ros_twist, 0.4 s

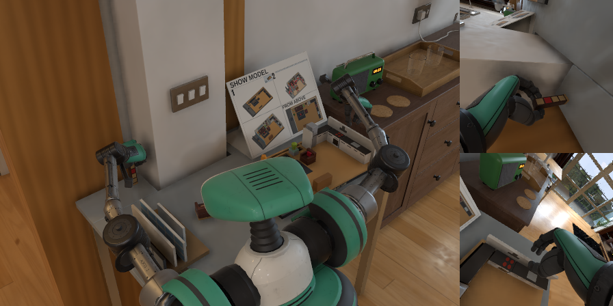R 440 -742 138, 0 -2 -100, -6 -100 2, 20, tips 15 29 125, 23 65 125, 6 64 125, -10 40 66, -21 39 59. L 805 -22 87, 64 -3 -77, 4 100 -1, 22, tips 15 -28 124, 24 -65 125, 6 -64 125, -10 -40 66, -22 -39 60. Base. Camera -401 517 1070, 63 -51 -59, -63 -77 -1

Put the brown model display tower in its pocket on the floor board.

right_twist: {linear: {x: 0.000, y: 0.000, z: 0.000}, angular: {x: 0.00, y: 0.00, z: 0.00}}
right_gripper: {position: 0.020}
right_thumb: {thumb_x: 0.000, thumb_y: 0.000, thumb_z: 0.000}
right_index: {index_x: 0.000, index_y: 0.000, index_z: 0.000}
right_middle: {middle_x: 0.000, middle_y: 0.000, middle_z: 0.000}
right_ring: {ring_x: 0.000, ring_y: 0.000, ring_z: 0.000}
right_little: {little_x: 0.000, little_y: 0.000, little_z: 0.000}
left_twist: {linear: {x: 0.000, y: 0.000, z: 0.000}, angular: {x: 0.00, y: 0.00, z: 0.00}}
left_gripper: {position: 0.018}
left_thumb: {thumb_x: 0.001, thumb_y: 0.001, thumb_z: 0.000}
left_index: {index_x: 0.000, index_y: 0.016, index_z: 0.000}
left_middle: {middle_x: 0.000, middle_y: 0.000, middle_z: 0.001}
left_ring: {ring_x: 0.000, ring_y: 0.000, ring_z: 0.000}
left_little: {little_x: 0.000, little_y: 0.000, little_z: 0.000}
cmd_vel: {linear: {x: 0.000, y: 0.000}, angular: {z: 0.000}}
